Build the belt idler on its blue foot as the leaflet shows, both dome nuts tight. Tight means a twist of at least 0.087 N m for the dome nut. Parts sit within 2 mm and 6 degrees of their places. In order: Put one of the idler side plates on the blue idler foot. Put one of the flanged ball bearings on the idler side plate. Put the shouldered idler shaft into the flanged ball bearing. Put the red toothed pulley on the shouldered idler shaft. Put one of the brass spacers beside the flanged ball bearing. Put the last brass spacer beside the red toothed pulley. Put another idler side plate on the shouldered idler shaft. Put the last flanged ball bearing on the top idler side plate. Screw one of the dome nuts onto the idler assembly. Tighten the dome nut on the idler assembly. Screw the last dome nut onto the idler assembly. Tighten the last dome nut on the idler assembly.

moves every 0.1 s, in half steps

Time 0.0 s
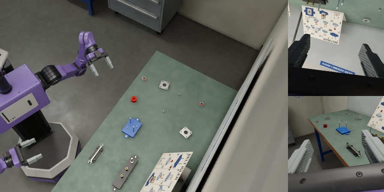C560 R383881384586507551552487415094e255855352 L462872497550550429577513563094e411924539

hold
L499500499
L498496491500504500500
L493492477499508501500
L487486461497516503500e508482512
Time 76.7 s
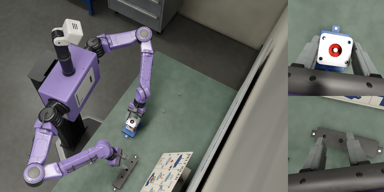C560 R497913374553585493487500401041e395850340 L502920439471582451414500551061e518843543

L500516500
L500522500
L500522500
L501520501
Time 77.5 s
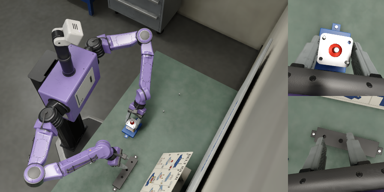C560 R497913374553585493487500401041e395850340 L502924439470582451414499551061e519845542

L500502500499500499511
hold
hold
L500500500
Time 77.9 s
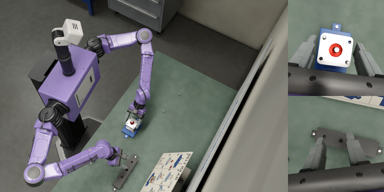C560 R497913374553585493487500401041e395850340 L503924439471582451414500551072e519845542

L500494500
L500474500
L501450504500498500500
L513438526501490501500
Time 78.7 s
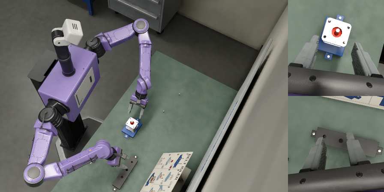C560 R497913374553585493487500401041e395850340 L509914451479583448407499536064e512839558

L551518621506456500500
L548518623508454501500
L540518627508454501495
L534516630508454501500
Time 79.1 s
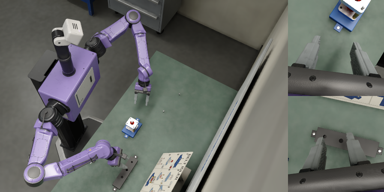C560 R497913374553585493487500401041e395850340 L517916473494585447400498509059e498844578

L526518632507456499497
L519518633508458501500
L512518634508458501500
L507516635508458501500
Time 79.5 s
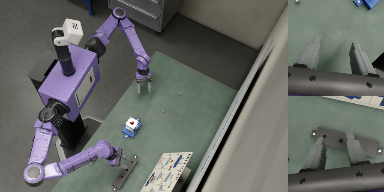C560 R497913374553585493487500401041e395850340 L521919496507586450401498483056e474859594

L506516636508458501495e347562526
L501518638507460502500
L502520635507460502500
L502530611507468502500
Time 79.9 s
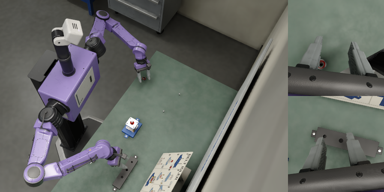C560 R497913374553585493487500401041e395850340 L522922519519588456409499459051e447869597

L502536581506476500500
L500532545
L500518521503494500500
hold
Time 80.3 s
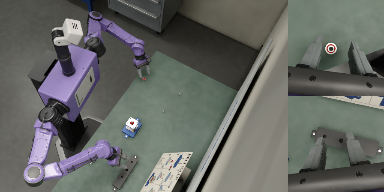C560 R497913374553585493487500401041e395850340 L522927530523589460414500450051e439870596

hold
hold
L503526503495500497481
L507552505489500494479
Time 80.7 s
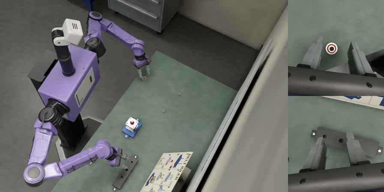C560 R497913374553585493487500401041e395850340 L523929530524588459414500449034e439870596

L505568506489500494500
L503560503493500495500
L500540503
hold
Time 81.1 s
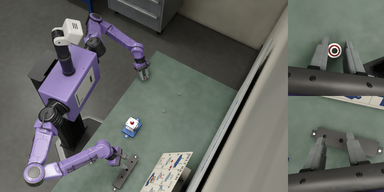C560 R497913374553585493487500401041e395850340 L523939531526586456414500449030e437873595

hold
hold
L500500500500500500470
hold
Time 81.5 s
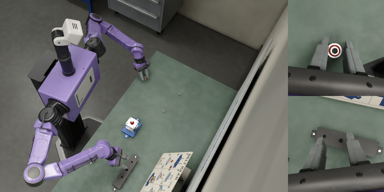C560 R497913374553585493487500401041e395850340 L523939531526586456414500449017e437873595

hold
hold
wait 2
L502476485
L505454463
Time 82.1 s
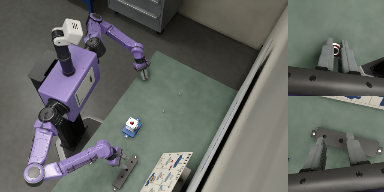C560 R497913374553585493487500401041e395850340 L523937530526586456414500449015e438873595

L512446426
L515458396
L519468376
L519470371
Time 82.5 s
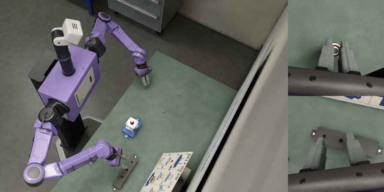C560 R497913374553585493487500401041e395850340 L526929512526586456414500449015e451871596

L519470374
L516472379
L511470383499500499500
L503470380e665342405
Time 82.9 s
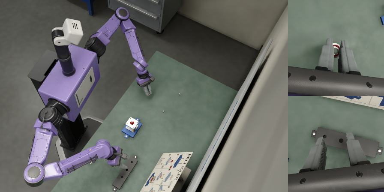C560 R497913374553585493487500401041e395850340 L529924490527586456414501449015e482854591

L491468375e639372385
L475468370
L461464371
L451464378
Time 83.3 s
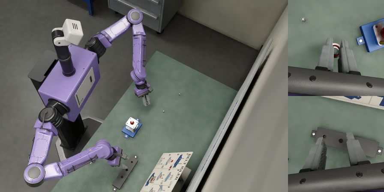C560 R497913374553585493487500401041e395850340 L525919468527586457414501449015e504835570

L441462384
L432464390
L426462392
L424466396499500501500
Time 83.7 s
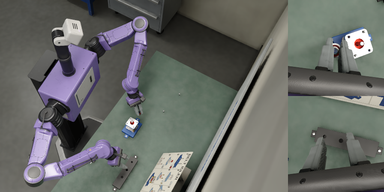C560 R497913374553585493487500401041e395850340 L513912449527586456414501449015e513828549

L437484414
L453510438
L475520466
hold
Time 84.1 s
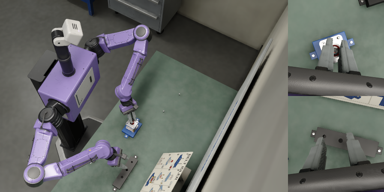C560 R497913374553585493487500401041e395850340 L505913438526586456414500449015e516827533

L499504499
hold
hold
L499506501
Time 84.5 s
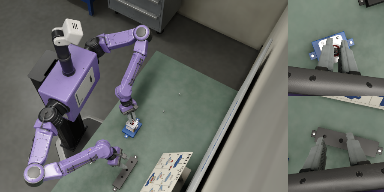C560 R497913374553585493487500401041e395850340 L505913438526586456414500449015e516827532

L499514501
L499522501
L499524501
hold
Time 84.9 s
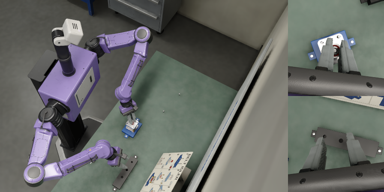C560 R497913374553585493487500401041e395850340 L505917438526586456414500449015e517829531

L500508500
hold
hold
L501506501
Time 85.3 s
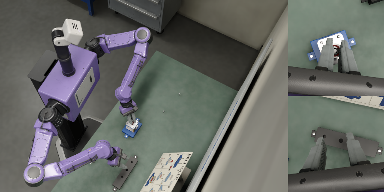C560 R497913374553585493487500401041e395850340 L505918438526586456414500449015e517830531

L501512501
L500516500
L500516500
hold
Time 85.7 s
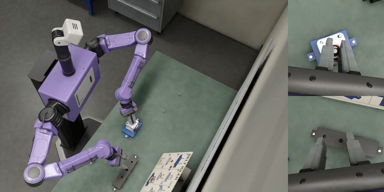C560 R497913374553585493487500401041e395850340 L505920438526586456414500449015e518831530

L499506501
hold
hold
L499504501500500500510
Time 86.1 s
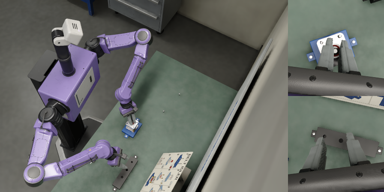C560 R497913374553585493487500401041e395850340 L505920438527585455414500449015e518831530

L499504501500500500506
L500502500
hold
L500494500
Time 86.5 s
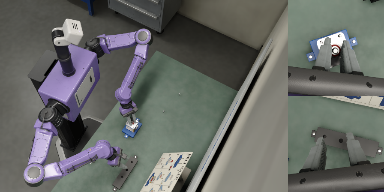C560 R497913374553585493487500401041e395850340 L505921438527586456414500449021e518832530

L501470501
L507446505500496500500
L528432523501486501503
L551440543501474501505
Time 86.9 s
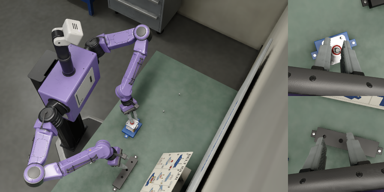C560 R497913374553585493487500401041e395850340 L508912440528586457417500445026e516827534

L574468560500464503500
L586496571500460503503
L592514574501456501500
L590520575503456503503
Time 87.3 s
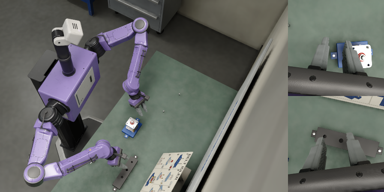C560 R497913374553585493487500401041e395850340 L523911452537586465432499426032e513827546

L589520574503456503500
L589520574501456501503
L590520575501456501500
L589520576501454501503
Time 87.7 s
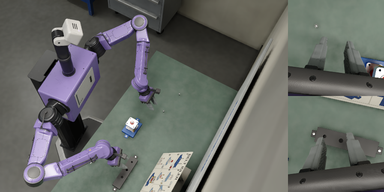C560 R497913374553585493487500401041e395850340 L538914465543587476454498411038e512830553

L587520575501456501500
L586520576501456501503
L587520575501456501500
L586518576501456501500
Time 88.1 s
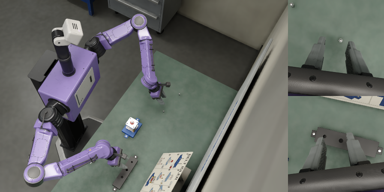C560 R497913374553585493487500401041e395850340 L554918479546588489480498402041e511833558

L586518576501456501500
L586518576501456501505
L586520573501456501500
L586520573501456501503
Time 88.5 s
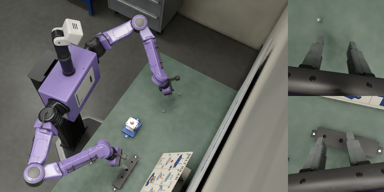C560 R497913374553585493487500401041e395850340 L570921492546589502507498400049e511835559

L583518573504456502500
L581520573501458501500
L566528559501464501500
L547536541500476500500
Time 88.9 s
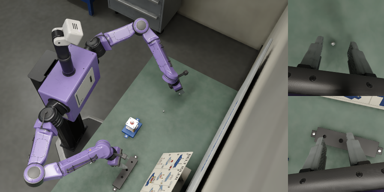C560 R497913374553585493487500401041e395850340 L583926504543589514531500405049e513838556

L524530521501486499500
hold
hold
hold
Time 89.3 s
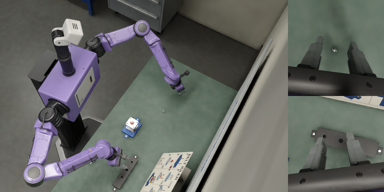C560 R497913374553585493487500401041e395850340 L585929506543589516535500406049e514840554

hold
hold
L499506499497498508497
L497512497492494518490
L493518495487488528500
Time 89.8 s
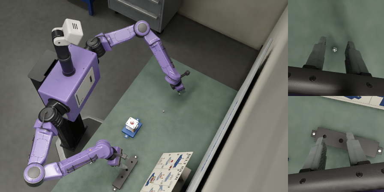C560 R497913374553585493487500401041e395850340 L585929506539591515536500407039e515841553

L490522495484484533492
L489524494481482536500
L491526492481482538494
L489528494481482538500
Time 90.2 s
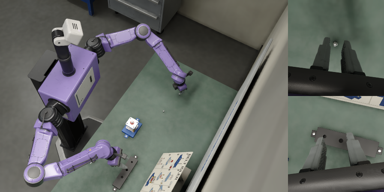C560 R497913374553585493487500401041e395850340 L583934505518598508546499411025e516845551

L491532492482484534500
L493540495487488525500
L496546498
L497536500
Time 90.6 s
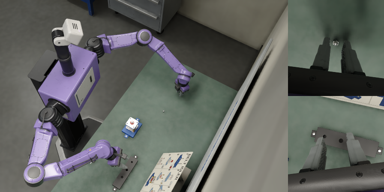C560 R497913374553585493487500401041e395850340 L582940504500600501553501415025e518851546

hold
hold
hold
hold
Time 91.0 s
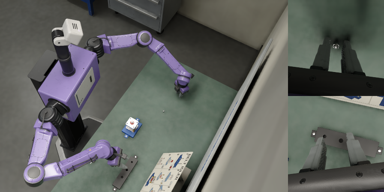C560 R497913374553585493487500401041e395850340 L582943504500600501553500415025e518852545

L501500501500500500475
hold
L500500500
hold
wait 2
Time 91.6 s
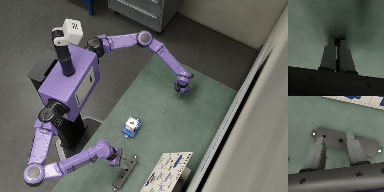C560 R497913374553585493487500401041e395850340 L582943504500600501553500415009e518852545

L486474491
L470452478
L439444458500498500500
L413454441
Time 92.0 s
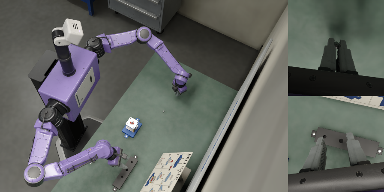C560 R497913374553585493487500401041e395850340 L575936499501600500554500416009e517848548

L395464430499496501500
L391466425
L391468425
L391468425501498501500
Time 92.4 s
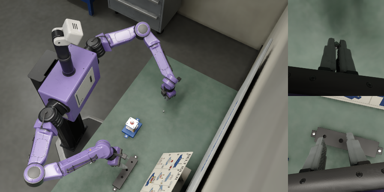C560 R497913374553585493487500401041e395850340 L559930488501600500555499416009e515842552

L391468425501498501500
L390468424501496501500
L390468424
L390468424
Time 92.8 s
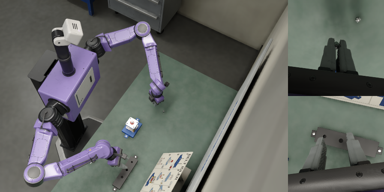C560 R497913374553585493487500401041e395850340 L537924473501600501557500418009e516838548

L391468425499498501500
L393468424499496501500
L391466425
L391468425
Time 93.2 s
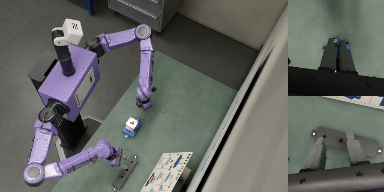C560 R497913374553585493487500401041e395850340 L520919461501600500558500419009e517834540

L391470425499498501500
L400476429
L425502449
L458526470
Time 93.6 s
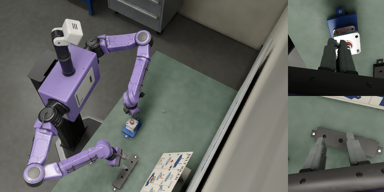C560 R497913374553585493487500401041e395850340 L502915449501600500559500419009e518832527

L485532489
L499520499500498500500
L501506501
hold
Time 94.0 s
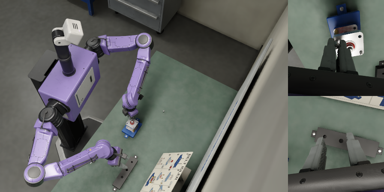C560 R497913374553585493487500401041e395850340 L501919448500600500559500420009e519835524

hold
L501504499
L501510499
L503514500
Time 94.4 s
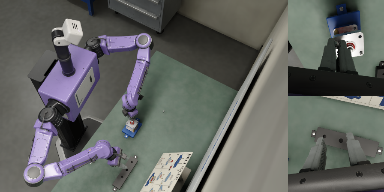C560 R497913374553585493487500401041e395850340 L501920448500600500559500420009e519835524

L500514500
L500510500
hold
hold
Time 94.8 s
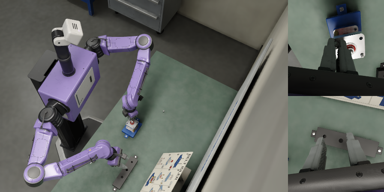C560 R497913374553585493487500401041e395850340 L501922448500600500559500420009e519836523

L501500501500546500500
L501500501500590500500
L501500501500624500500
L500500500500630500500
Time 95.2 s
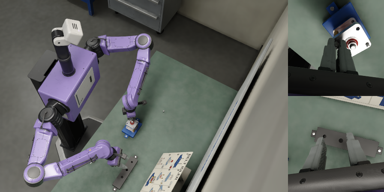C560 R497913374553585493487500401041e395850340 L501922448500600500511500401009e519834523

L500500500500630500500
L500500500500632500500
L500500500500632500500
L500500500500632500500
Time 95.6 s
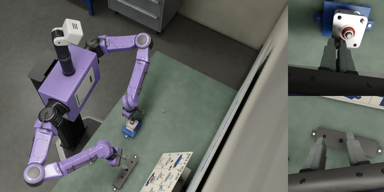C560 R497913374553585493487500401041e395850340 L501922448500600500436500423009e518832522

L500500500500630500500
L500500500500630500500
L500500500500630500500
L500500500500632500500
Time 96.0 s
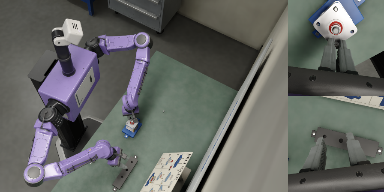C560 R497913374553585493487500401041e395850340 L501922448500600500400500493009e517829521

L500500500500632500500
L500500500500632500500
L500500500500630500500
L500500500500630500500
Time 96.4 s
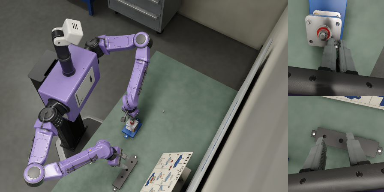C560 R497913374553585493487500401041e395850340 L501922448500600500426500567009e516827520

L499500499500630500500
L499500499500632500500
L499500499500632500500
L500500500500632500500
